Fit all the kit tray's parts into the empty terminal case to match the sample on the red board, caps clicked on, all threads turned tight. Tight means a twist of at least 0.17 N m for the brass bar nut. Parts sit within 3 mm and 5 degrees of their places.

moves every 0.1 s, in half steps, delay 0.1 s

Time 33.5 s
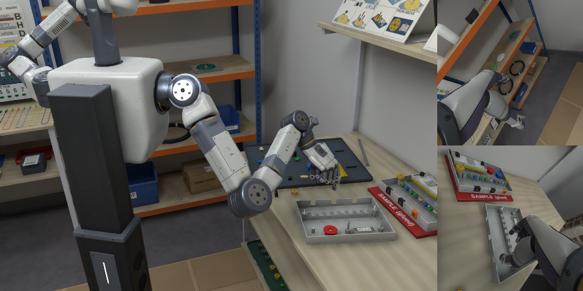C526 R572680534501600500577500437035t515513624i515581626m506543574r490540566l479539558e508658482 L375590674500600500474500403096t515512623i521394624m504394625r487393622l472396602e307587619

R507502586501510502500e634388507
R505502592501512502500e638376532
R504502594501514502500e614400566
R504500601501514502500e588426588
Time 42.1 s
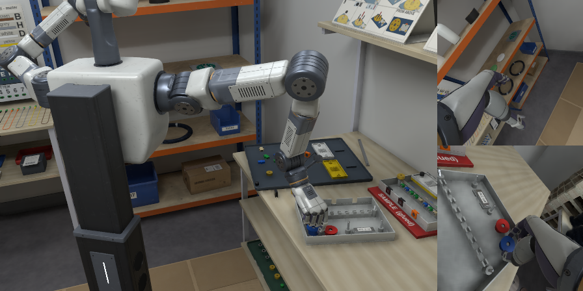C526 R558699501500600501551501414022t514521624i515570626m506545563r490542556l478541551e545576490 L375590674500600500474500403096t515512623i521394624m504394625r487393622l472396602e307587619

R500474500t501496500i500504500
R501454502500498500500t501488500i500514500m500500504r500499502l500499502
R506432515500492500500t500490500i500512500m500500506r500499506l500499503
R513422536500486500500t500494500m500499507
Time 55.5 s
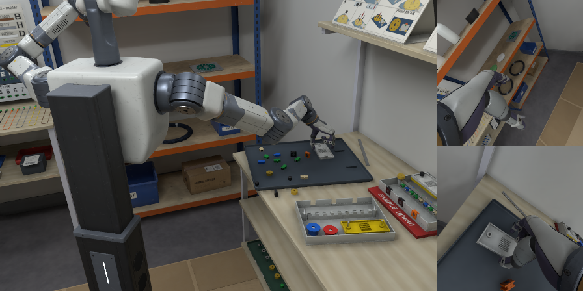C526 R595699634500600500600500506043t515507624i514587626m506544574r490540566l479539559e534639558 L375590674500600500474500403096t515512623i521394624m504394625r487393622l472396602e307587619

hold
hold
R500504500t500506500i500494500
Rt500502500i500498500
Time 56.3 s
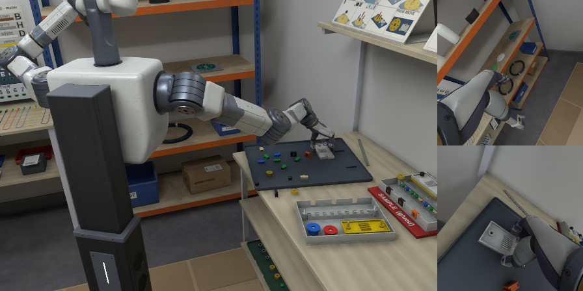C526 R595701635500600500600500506035t515512625i515581626m506544572r490540564l478540558e533639559 L375590674500600500474500403096t515512623i521394624m504394625r487393622l472396602e307587619

R501450497500498500500i502481497m500500497r500500497l501501498
R500418489500490500500t502519497m500500497l500500498e535478459
R500402470500482500500m500500497r500500497l500500498e547472432
R502414429500474500500i501481497m500500497l500500498e557470386
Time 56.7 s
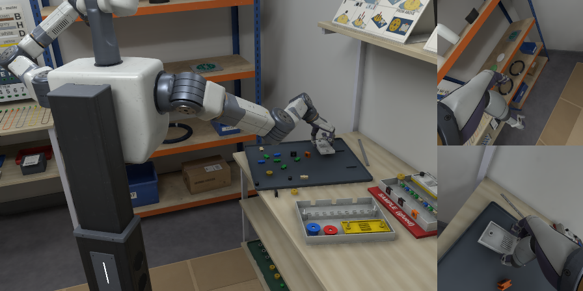C526 R595691633500600500600500510034t515513624i516581625m506544568r490540561l479540555e539636551 L375590674500600500474500403096t515512623i521394624m504394625r487393622l472396602e307587619

R503442390500468500500m500500497r500501497l500501498
R503470366498464501500
R503486366499462503500t501519497m500501497l500501498
R500496380499462503500r499501498
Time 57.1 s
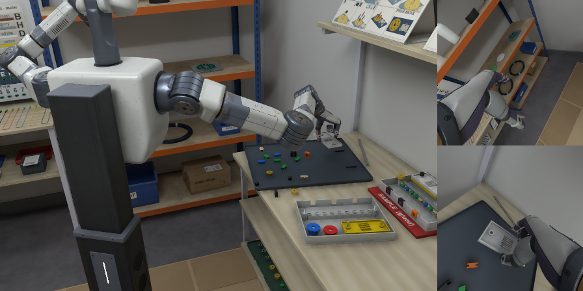C526 R596681616501600500596499528034t515513624i515581625m506544565r490541558l479541553e547630528 L375590674500600500474500403096t515512623i521394624m504394625r487393622l472396602e307587619

R500496395501466502500
R498496405501466502500
R498498405501464502500r500502499l500501499e508284483
R498498400499462503500e491306510
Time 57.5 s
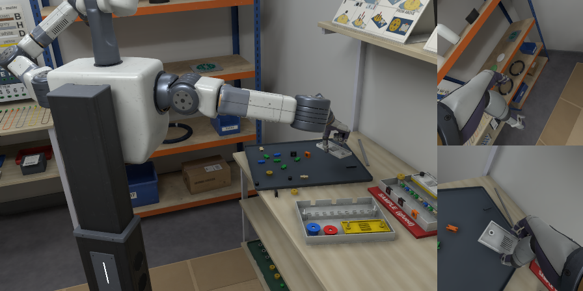C526 R596680594501600500587499550034t515513624i515581625m506545563r490542556l478541551e552602506 L375590674500600500474500403096t515512623i521394624m504394625r487393622l472396602e307587619

R504498383501460502500
R505498369501456502500
R501498356499452503500
R500498354499450503500
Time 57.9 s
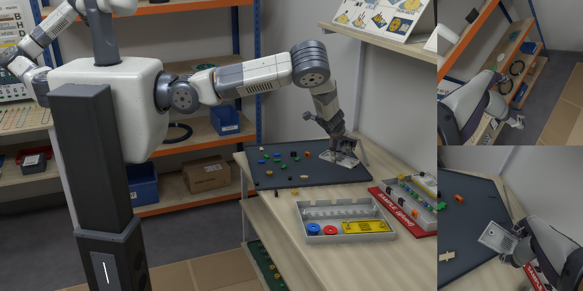C526 R595680569501600501567499574034t515513624i515581625m506545563r490543555l478542550e548570504 L375590674500600500474500403096t515512623i521394624m504394625r487393622l472396602e307587619

R501500356498450501500
R501502356500450500500
R499502357498454501500e492494482
R501502356499456503500
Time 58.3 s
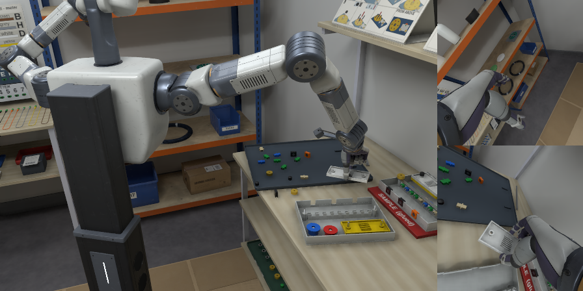C526 R595680541501600500539499592034t515513624i515581625m506545563r490543555l478542550e545566496 L375590674500600500474500403096t515512623i521394624m504394625r487393622l472396602e307587619

R500502358499458503500
R500506358501460502500
R501514371500466500500
R501526391500474500500
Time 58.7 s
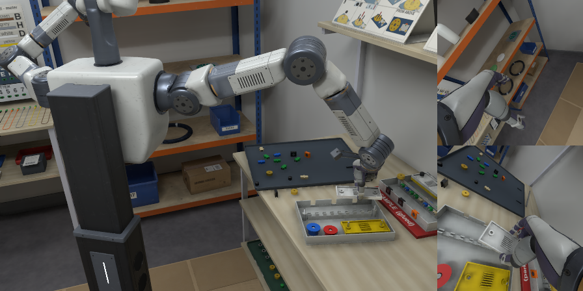C526 R595680513500600501512499599034t515513624i515581625m506545563r490543555l478542550e546571494 L375590674500600500474500403096t515512623i521394624m504394625r487393622l472396602e307587619

R499538422498482501500
R500546461498488501500
R502540488
R500524500
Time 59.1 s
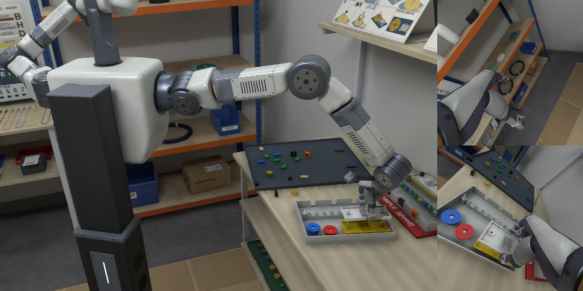C526 R595687499500600500500500600034t515513624i515581625m506545563r490543555l478542550e548580495 L375590674500600500474500403096t515512623i521394624m504394625r487393622l472396602e307587619

hold
R498500501t500519497
hold
hold
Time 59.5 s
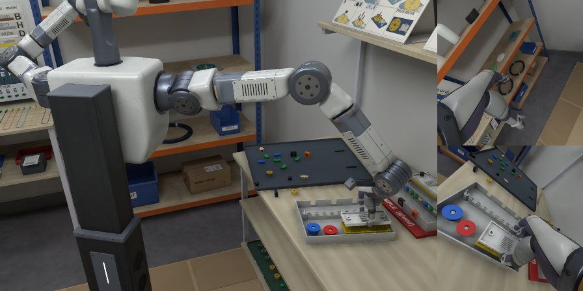C526 R595690499500600500500500600034t515513624i515581625m506545563r490543555l478542550e549583496 L375590674500600500474500403096t515512623i521394624m504394625r487393622l472396602e307587619

R503504501501500502500
R502506499502498504500
R502508499
R502506499
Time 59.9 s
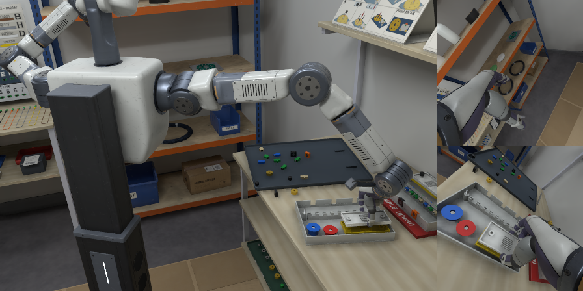C526 R595690500499600500499500600034t515513624i515581625m506545563r490543555l478542550e549584496 L375590674500600500474500403096t515512623i521394624m504394625r487393622l472396602e307587619

R500506500
R500506500
R500508500
R500510500
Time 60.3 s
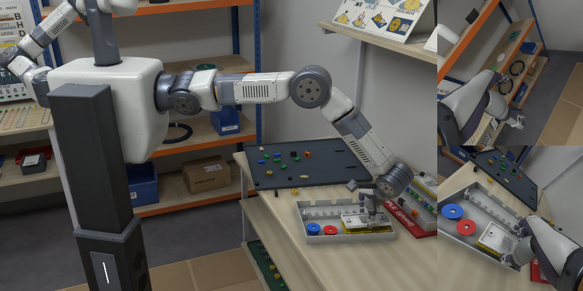C526 R595691499499600501499499600034t515513624i515581625m506545563r490543555l478542550e549586497 L375590674500600500474500403096t515512623i521394624m504394625r487393622l472396602e307587619

R500512500
R500512500
R500510500
R500508500
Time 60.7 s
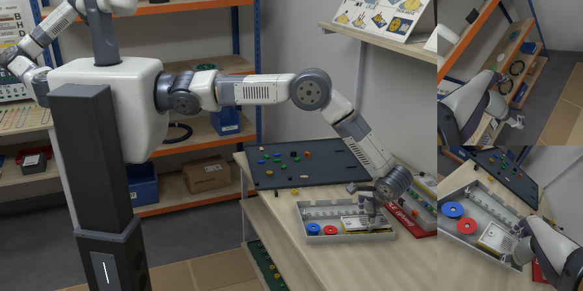C526 R595694499499600501499499600034t515513624i515581625m506545563r490543555l478542550e550588497 L375590674500600500474500403096t515512623i521394624m504394625r487393622l472396602e307587619

hold
hold
hold
Rt500511499i501489499
Rt500501500i500499500
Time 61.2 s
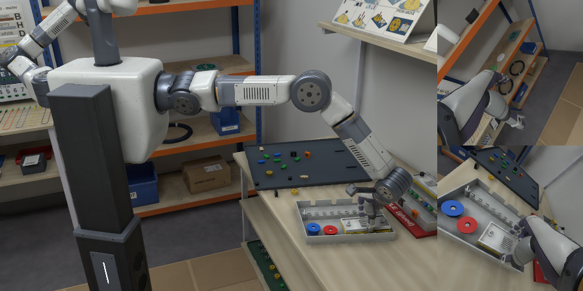C526 R595695499499600501499499600035t515513624i515581625m506545563r490543555l478542550e550589497 L375590674500600500474500403096t515512623i521394624m504394625r487393622l472396602e307587619

Rt500498500i500502500
Rt500496500i500504500
Rt500495500i500505500m500499502r500499502l500499501
Rt500495500m500499506r500498504l500499503
Rt500494500m500498507r500497505l501498506
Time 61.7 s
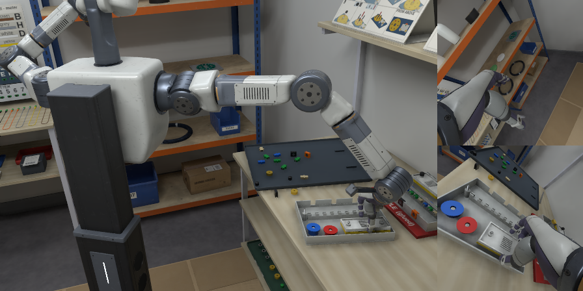C526 R595695499499600501499499600039t515511624i515586625m506544564r490543556l478542551e550589497 L375590674500600500474500403096t515512623i521394624m504394625r487393622l472396602e307587619

Rm500499507r500498506l501499504
R499492498t500494500m500500505r500499504l501498504
R499476498t500494500m500501504l501498503
R500458500t500499500i500499500r500500502
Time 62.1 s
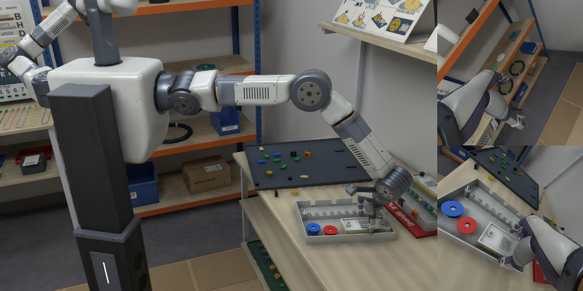C526 R595693499499600500499500600045t515505624i514587625m506543573r490540563l479539557e550587497 L375590674500600500474500403096t515512623i521394624m504394625r487393622l472396602e307587619

R500444500t500502500r500500502l500500502
R500438500r500500502
R500442500t500502500r500500502
R501460502
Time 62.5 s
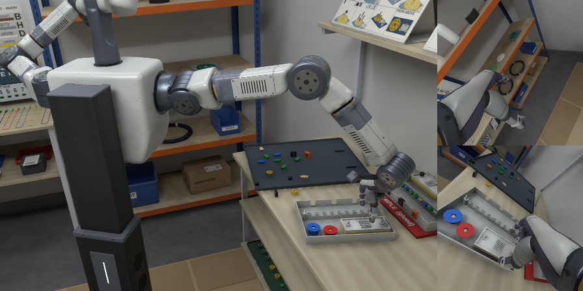C526 R595683499499600500499500600044t515506624i514586625m506544574r490540565l479539559e548579495 L375590674500600500474500403096t515512623i521394624m504394625r487393622l472396602e307587619

R500480500
hold
hold
hold
B500500499
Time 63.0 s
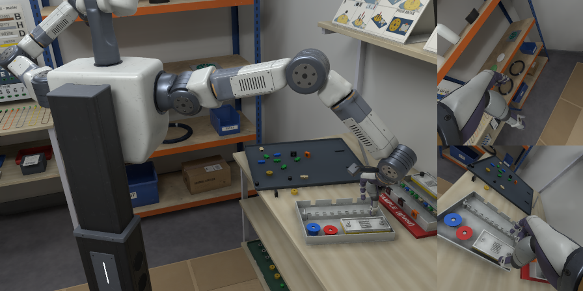C526 R595679499499600501499499600043t515507624i515586625m506544574r490540566l479539559e547575494 L375590674500600500474500403096t515512623i521394624m504394625r487393622l472396602e307587619

B498504490
B494511474
B489518457
B486521449
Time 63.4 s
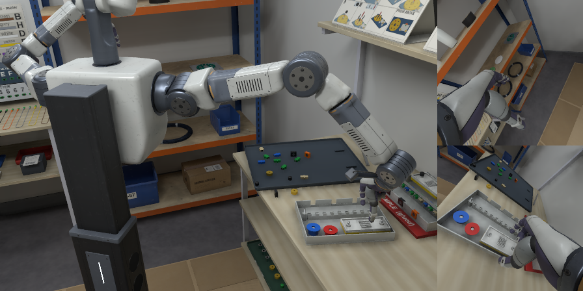C526 R592679490499600500503500600043t515507624i514586625m506544574r490540566l479539559e544575490 L380590675500600500469499405096t515512623i521394624m504394625r487393622l472396602e308587622

B487520451
B491514465
hold
hold
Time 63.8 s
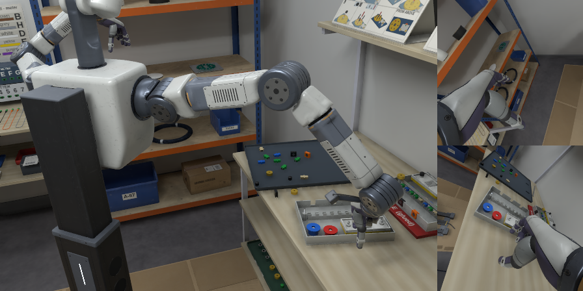C526 R577678465499600501516499599043t515507624i515586625m506544574r490540566l479539559e529575470 L389590674500600500458500409096t515512623i521394624m504394625r487393622l472396602e313587632

R506504504
hold
hold
hold
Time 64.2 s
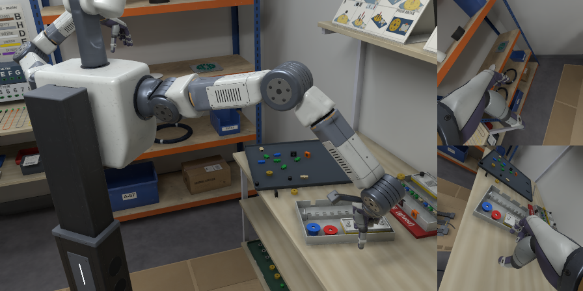C526 R578679466499600501515499599043t515507624i515586625m506544574r490540566l479539559e529575469 L390590675500600500458500409096t515512623i521394624m504394625r487393622l472396602e313587632

hold
hold
hold
hold
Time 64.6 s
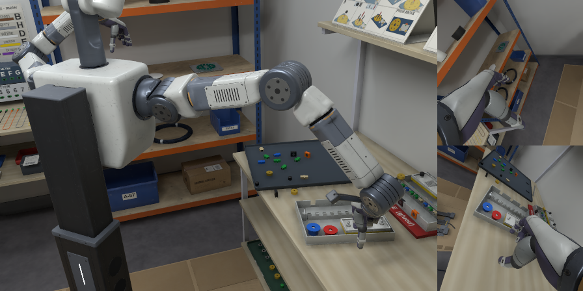C526 R578679466499600501515499599043t515507624i515586625m506544574r490540566l479539559e529575469 L390590675500600500458500409096t515512623i521394624m504394625r487393622l472396602e313587632

hold
R488500518t500506500i500493500
R477500543t500511500i500488500
R464500568t500511500i500488500
